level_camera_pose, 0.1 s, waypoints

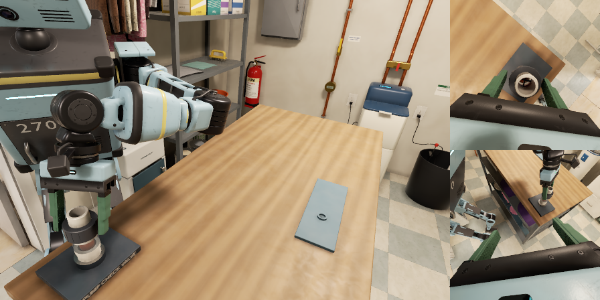R -561 217 364, 72 64 27, 56 -31 -76, 110. L -246 372 361, -2 95 -32, -100 0 7, 72. Base. Camera 1328, 2 49 87, 100 -5 0
R360554341572564527556469424110 L438593340498595468400500507072 B500500500

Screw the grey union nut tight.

L438593340500599488400500507072 B499500500
